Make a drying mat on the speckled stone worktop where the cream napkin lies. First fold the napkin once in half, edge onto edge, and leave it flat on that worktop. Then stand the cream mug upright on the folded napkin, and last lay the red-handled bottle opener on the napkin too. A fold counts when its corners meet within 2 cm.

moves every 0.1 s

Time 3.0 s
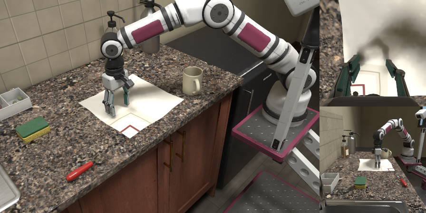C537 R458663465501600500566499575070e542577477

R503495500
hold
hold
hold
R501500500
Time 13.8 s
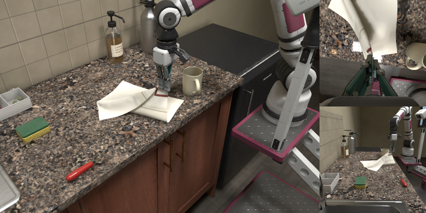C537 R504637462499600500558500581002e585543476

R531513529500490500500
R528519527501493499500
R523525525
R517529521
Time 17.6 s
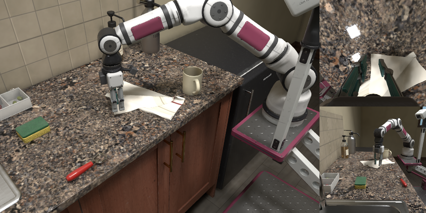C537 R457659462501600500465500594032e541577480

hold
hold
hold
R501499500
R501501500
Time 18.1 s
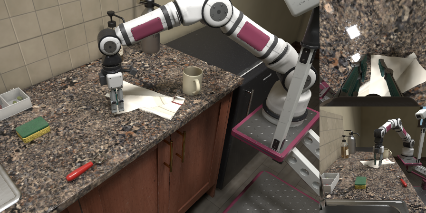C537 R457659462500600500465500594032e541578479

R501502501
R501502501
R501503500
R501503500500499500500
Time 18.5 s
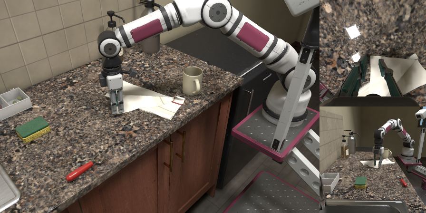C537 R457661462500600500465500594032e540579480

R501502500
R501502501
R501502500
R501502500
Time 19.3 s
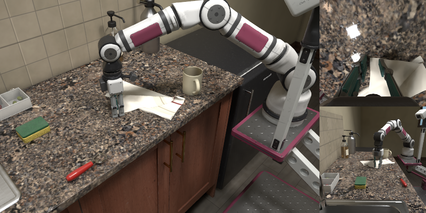C537 R457665462500600500465500594032e540580480

R501498500
hold
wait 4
R501499502500500500491
R500500504500500500482
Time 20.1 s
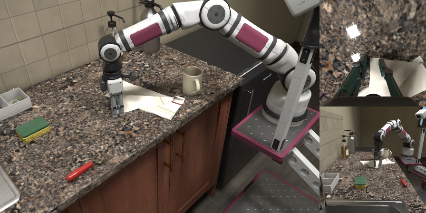C537 R457665463500600500465500594031e540580480

R499500505
R500499504499500500492
R500499504499500500493
R500499504
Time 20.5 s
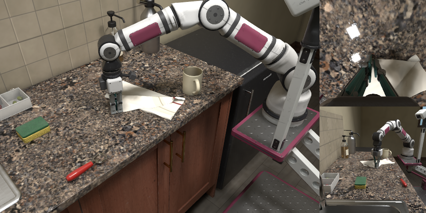C537 R456665465500600499465501593004e539581481

hold
R501499502501500500495
hold
hold
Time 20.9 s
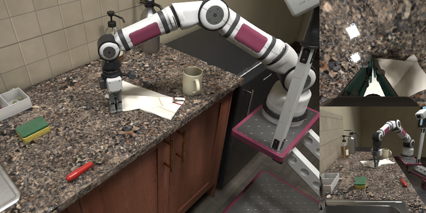C537 R456665465500600500464500593002e539581481

hold
R502496505500503500500
R503491512500507500500
R504485518500510501500
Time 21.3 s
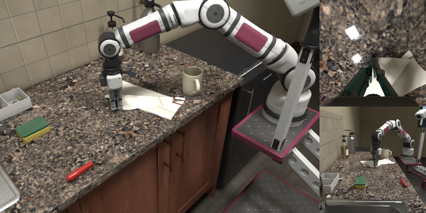C537 R456663469500600500471500596002e540580482

R505482522500513501500
R505481524500514500500
R505480525500514500500
R505479524500514500500
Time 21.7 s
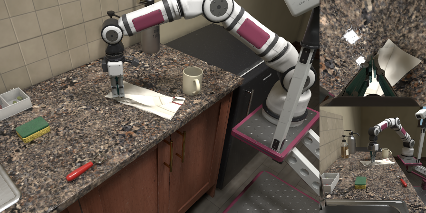C537 R457655479500600500491500600002e543576486

R505480524500514500500
R504481524500514500500
R504482522500513500500
R504485519500511500500
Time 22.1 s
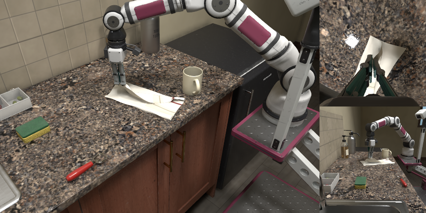C537 R459648490500600500512500599002e546573489

R503489513500507500500
R503493506500504500500
hold
hold
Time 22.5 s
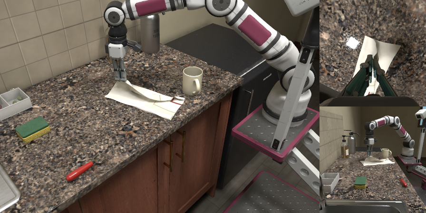C537 R459646492500600500517500599002e546572490

R501498500
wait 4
R501501507500503500500
R501504514500507500500
R501507521500510500500
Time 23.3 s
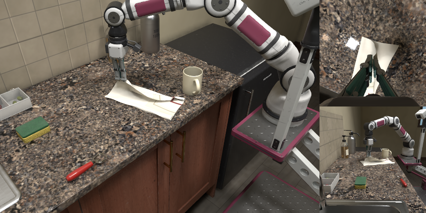C537 R459648495500600500522500598002e546573491

R501509524500512500500
R500511526500513500500
R500510526501513501500
R500511523501512501500
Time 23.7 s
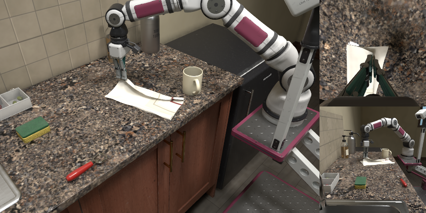C537 R458653506500600500540500592002e544576495

R501512519500510500500
R501512516500506500500
R501513515
R501514512
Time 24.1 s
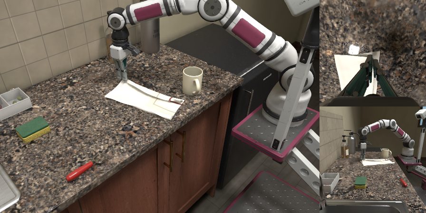C537 R458659514500600500549500587002e543579498

R501512509500500500530
R501505505
R501500502
hold
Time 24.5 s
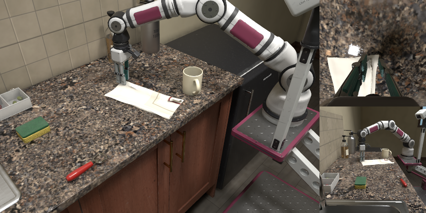C537 R458663516500600500549500587032e542581500

hold
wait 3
R499499499500501500500
R496501499500502500500
hold
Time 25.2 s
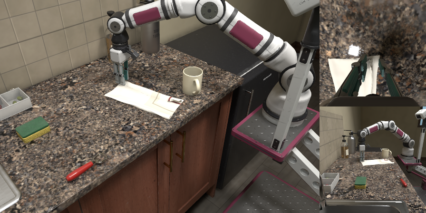C537 R457664516500600500550500586032e541582500

R500498500500501501491
R500497498
R499498497500500500485
R499498495
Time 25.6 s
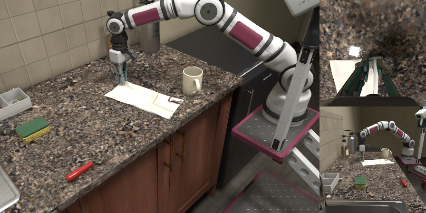C537 R456664515500600500551500586014e541583499

R499498495500500500487
R499498496
R499498498
R500498499
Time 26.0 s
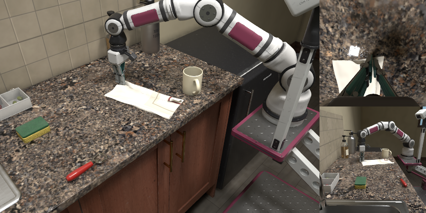C537 R455664514500600500551500586002e540584499

R501498499
hold
hold
hold
R501491500
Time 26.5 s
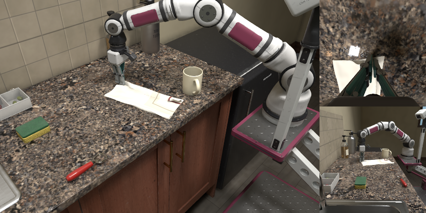C537 R455664513500600500551500586002e540584498

R502484501
R504482505
R506487509
R507497510
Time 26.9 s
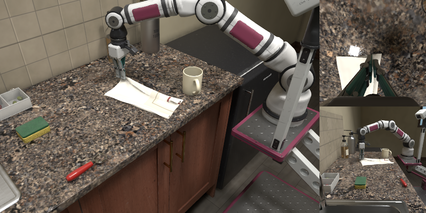C537 R456658516500600500551500586002e541582499

R506506509
R505511507
R504509505500500500518
R505504505
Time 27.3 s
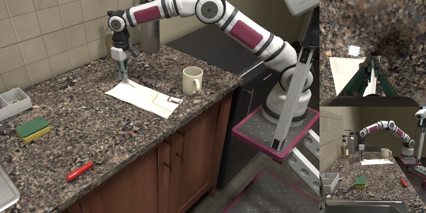C537 R458663519500600500551500586014e542582501

R505499506500500501526
R505497507
R505498506
R504498504
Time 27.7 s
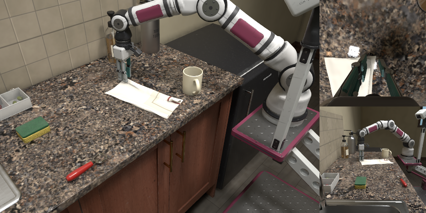C537 R460663522499600500551500586032e543580502

hold
hold
hold
R501489500
R503480500500500500516
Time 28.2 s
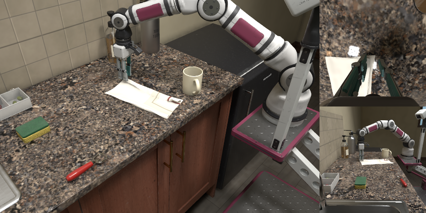C537 R460661522500600500551500586032e544580503

R510473502
R516472506500500500523
R518477507
R515486505
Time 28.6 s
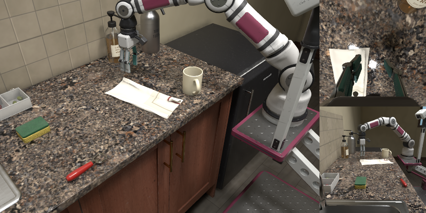C537 R466651524499600500551500586060e549573503

R509492503
R504496501
hold
hold
